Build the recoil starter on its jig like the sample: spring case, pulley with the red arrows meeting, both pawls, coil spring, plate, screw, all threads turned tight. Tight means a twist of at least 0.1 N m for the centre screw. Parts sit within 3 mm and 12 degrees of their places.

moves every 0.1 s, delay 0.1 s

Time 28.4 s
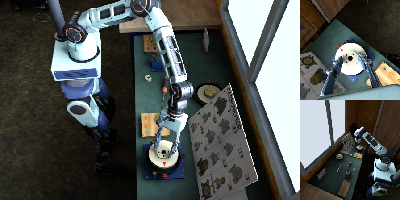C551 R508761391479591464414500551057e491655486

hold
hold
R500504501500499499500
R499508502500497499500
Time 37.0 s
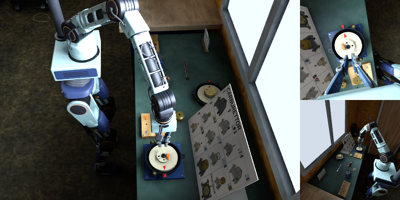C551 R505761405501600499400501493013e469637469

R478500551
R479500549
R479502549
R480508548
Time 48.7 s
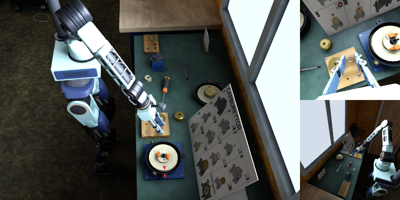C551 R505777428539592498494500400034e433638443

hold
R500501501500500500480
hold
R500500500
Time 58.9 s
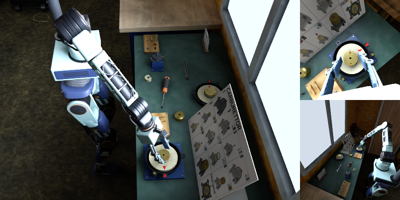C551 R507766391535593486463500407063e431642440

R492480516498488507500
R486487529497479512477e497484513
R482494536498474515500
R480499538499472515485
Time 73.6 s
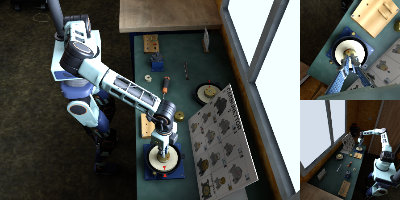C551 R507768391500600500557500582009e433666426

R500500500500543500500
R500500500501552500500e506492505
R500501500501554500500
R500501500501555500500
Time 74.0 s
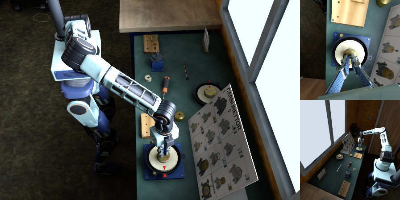C551 R507768391500600500597500524009e436662429

R500501500500554500500e508491506
R499501500500555500500
R499501500501554500500
R499501500501554501500
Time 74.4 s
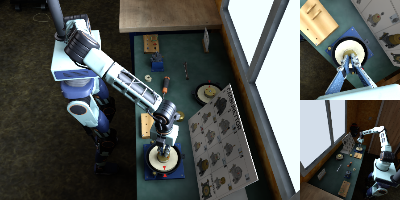C551 R507768391501600500578499438009e439658432

R499501500501555501500
R499501500501555501500e511494507
R498501500501555501500
R498501500501555500500
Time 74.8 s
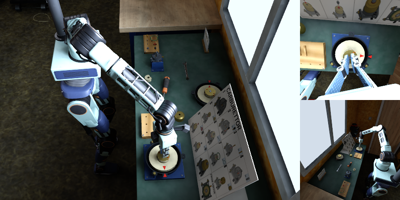C551 R508768391500600500518500402009e444654435

R498501501501555501500
R498501501501554501500
R498501501501554501500e511496508
R498502501501555501500
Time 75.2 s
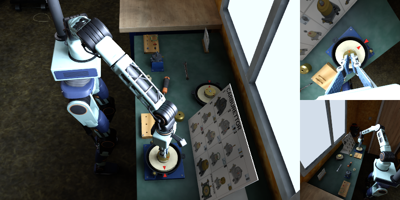C551 R508768391500600499440500420009e449652439

R499502501501555501500
R499502502501554501500
R499502502501555500500
R499502502501555500500
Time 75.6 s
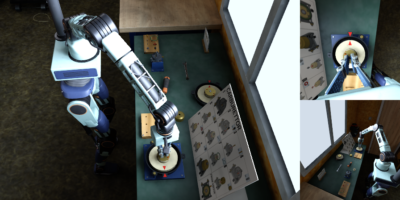C551 R508767391500600500401500489009e455650444

R499502502501554501500e511499509
R500502502501554501500
R500502502501554500500
R500502502501555500500
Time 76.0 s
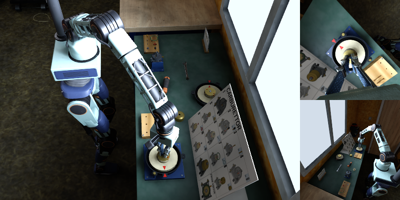C551 R508767391500600500424500565009e460649448

R500502501501554500500
R500502501501555501500e512502509
R500502501500554501500
R500502501500555500500
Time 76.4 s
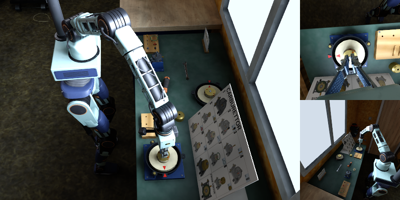C551 R508767391500600500495500600009e465650452

R500502501500555500500
R500502500501555501500
R500502500501550501500
R500502500500532500500
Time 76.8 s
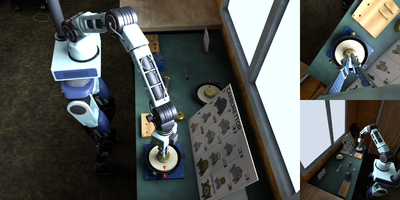C551 R508767391500600500572499569009e471651457

R500502500500512500500
hold
hold
R500502500500499500510
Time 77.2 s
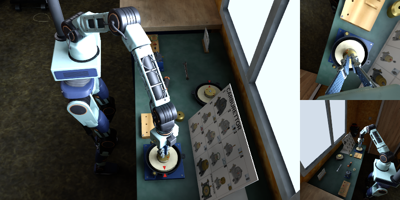C551 R508767391501600500576499565009e472651457

R500502500500499500509
R501502501
hold
R501500501500498500500
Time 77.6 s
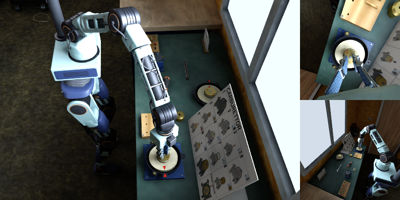C551 R508768391501600500575499566018e472651457

R500497501500492500500
R500494500500482500500e492494497
R500494499500467500500e488494493
R500497499499454500500e488496491
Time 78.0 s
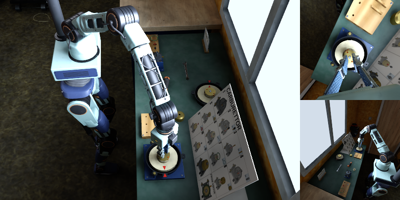C551 R508766391500600500546500589018e469650456

R500500500499448500500
R500500501500447500500
R500499500500447500500
R500500499500447500500
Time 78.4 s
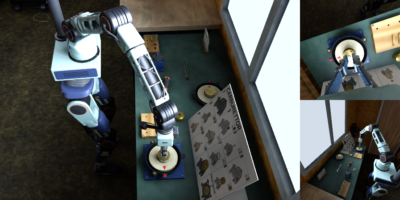C551 R508766391500600500470500595018e465649452

R500500500500447500500
R500500500500446500500e486500488
R500500500499446500500
R499500500499447500500
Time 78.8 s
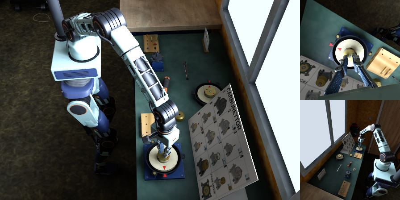C551 R508766391500600500415500553018e459648448

R500500501500447500500
R500499500500447500500
R500500499500447500500e486504489
R500500500500447500500
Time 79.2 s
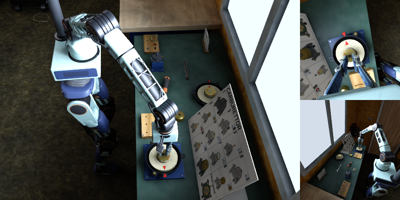C551 R508766391500600500403500476018e454649444

R500500500500446500500
R500500501500447500500
R500501500499447500500
R500500500499447500500e486505489
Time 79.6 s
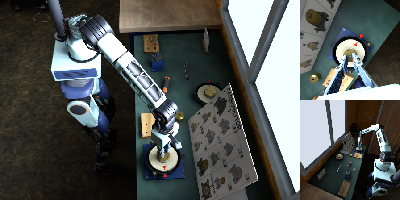C551 R507766391500600500450500414018e449651440

R500500500500447500500
R499500500500446500500
R500500500499447500500
R500500500499447500500
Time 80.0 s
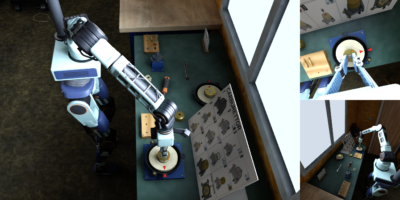C551 R507766391500600500526500404018e444653436

R500500500500447500500
R500500500500446500500e488510490
R500500499499446500500
R500500500499448500500
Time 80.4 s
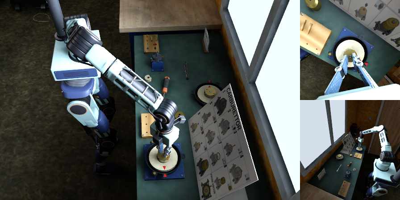C551 R507766391500600500587500452018e439657432

R500500500500447500500
R500500500500447500500e489511492
R500500500499446500500
R500500500499447500500
